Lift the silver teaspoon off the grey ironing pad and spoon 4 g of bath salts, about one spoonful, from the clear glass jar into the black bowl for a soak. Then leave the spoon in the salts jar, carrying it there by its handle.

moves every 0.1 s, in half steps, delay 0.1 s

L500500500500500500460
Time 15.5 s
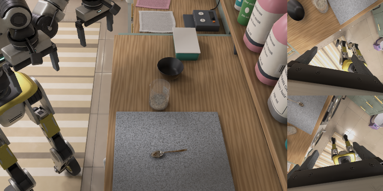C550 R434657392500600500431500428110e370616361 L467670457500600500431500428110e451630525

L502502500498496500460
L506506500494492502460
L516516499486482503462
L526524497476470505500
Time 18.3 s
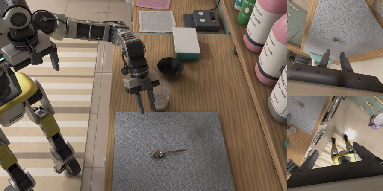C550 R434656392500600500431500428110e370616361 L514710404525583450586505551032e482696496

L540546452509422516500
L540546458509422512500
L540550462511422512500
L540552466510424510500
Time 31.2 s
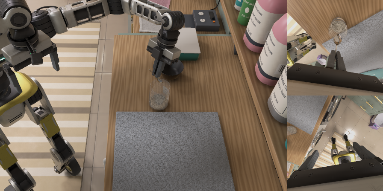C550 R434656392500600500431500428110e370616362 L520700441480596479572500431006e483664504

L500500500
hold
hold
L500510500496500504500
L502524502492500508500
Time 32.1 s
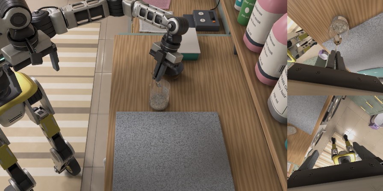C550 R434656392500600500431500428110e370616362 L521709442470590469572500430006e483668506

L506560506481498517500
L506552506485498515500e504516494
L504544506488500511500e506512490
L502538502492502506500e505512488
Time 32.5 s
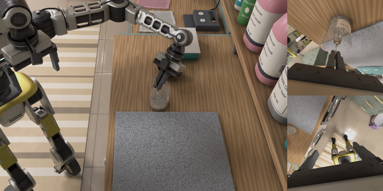C550 R434656392500600500431500428110e370616361 L522722444459580457572500431006e483673505

L502532502496500504500
L502524502500500500500
L504516504510500490500
L506508506519500481500
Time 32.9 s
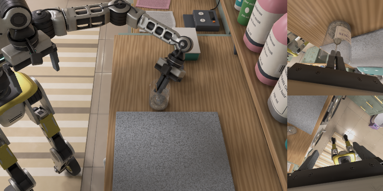C550 R434657392500600500431500428110e370616361 L523729444456577454572500431006e484675503

L508506510525500477500
L509508512527500475500
L510508510525500475500
L510506510523500477500
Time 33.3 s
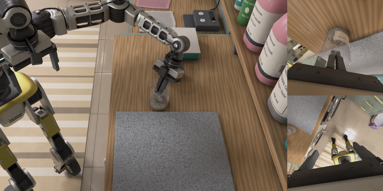C550 R434656392500600500431500428110e370616361 L524731446469590468572500430006e483673505

L506498506519500483500
L500492502513498487500
L498486498511500487500
L496484496512500489500
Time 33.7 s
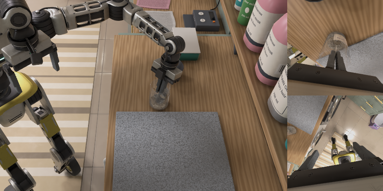C550 R434657392500600500431500428110e370616361 L526731447482597481572500431006e483671506

L494482492514500489500
L492480490515500487500
L492476492515500485500
L492474492515500485500
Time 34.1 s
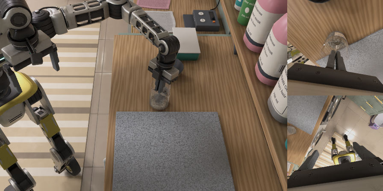C550 R434657392500600500431500428110e370616361 L524727446491599491572500431006e483669506

L494472492511500487500
L494474492512500489500
L492482492517500485500e505484484
L489490488523500479500e507482478
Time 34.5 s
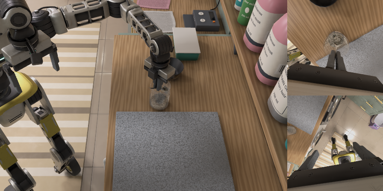C550 R434657392500600500431500428110e370616361 L523721444501600501572500431006e483667504

L489494488527500475500e509486472
L490498490527500475500e509486470
L490498490527500475500e510492463
L492498490527500475500e510494461
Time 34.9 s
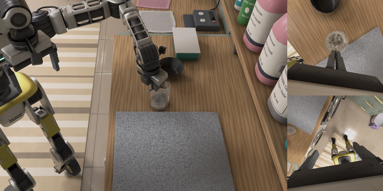C550 R434657392500600500431500428110e370616361 L521720442519596520572500431006e485664499

L492498490527500475500e510492455
L492496492527500475500e508490456
L492494492527500475500e506488456
L492492492527502475500e506492452
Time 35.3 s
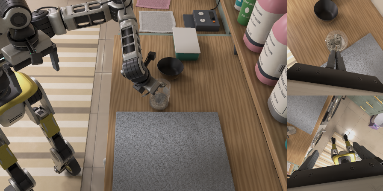C550 R434657392500600500431500428110e370616361 L519719440537585538572500431006e487662490

L494492492527500475500e504490448
L494492492525500477500e500480446
L496492494519500481500e498482456
L496492496513500485500
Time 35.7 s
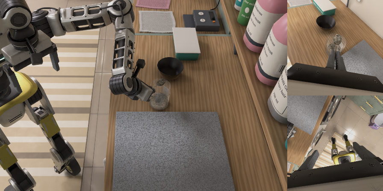C550 R434657392500600500431500428110e370616362 L517717438551567553572500431006e488659478

hold
hold
hold
hold
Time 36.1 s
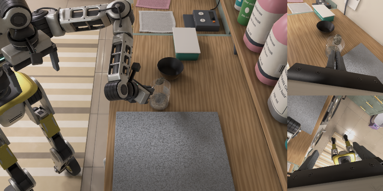C550 R434657392500600500431500428110e370616361 L517716438556560557572500431006e488658474

L500500500502500500500
hold
L502500508
L505500518500502500500
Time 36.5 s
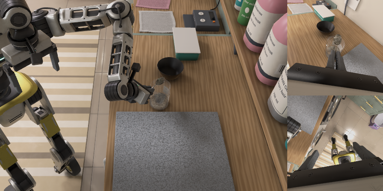C550 R434657392500600500431500428110e370616361 L517716438556560558572500431006e488658474

L508500534500506500500
L512500549500508500500
L515500561498508500500
L517500565500510500500
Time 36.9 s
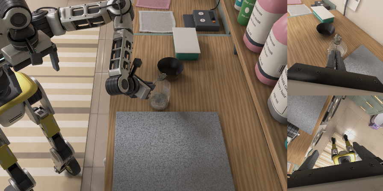C550 R434657392500600500431500428110e370616361 L518716445558560556569500428006e487658482

L517504567500510502500
L515508569498510502500
L515512569498510502500
L517516569498510504500
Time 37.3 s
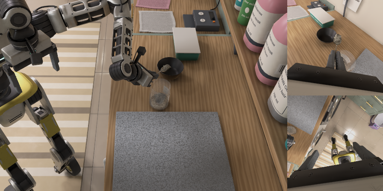C550 R434657392500600500431500428110e370616361 L522717460561561550564500423006e484661500

L519520569496510506500e460548588
L517524569492510506500e450554590
L515526565482508509500
L512524553469506513500
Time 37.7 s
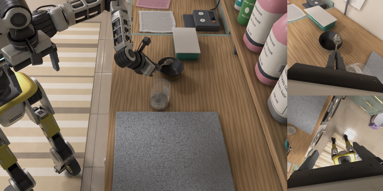C550 R434657392500600500431500428110e370616361 L526722475562566543557500418006e475670520

L510518536455502518500
L505514516449498518500
L500512504445494519500
L500510502445492517500
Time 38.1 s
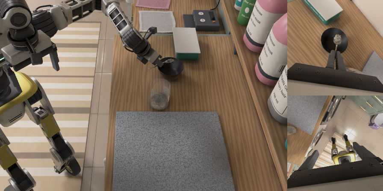C550 R434656392500600500431500428110e370616361 L528726483554582519557481420006e461679534

L502506502446486506500
L502502502450478494500e447548522
L502500502451470486500
L502498502451468484500
